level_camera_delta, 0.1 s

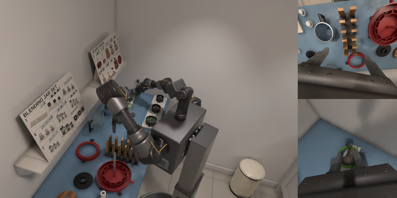R -9 1338 1858, -35 74 58, 86 0 51, 34. L -76 1093 1128, 0 100 0, -56 0 -83, 110. Base. Camera 1364, 6 60 80, 99 -10 0

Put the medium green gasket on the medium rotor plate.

R503480497500500500504 L500500500 B500500500
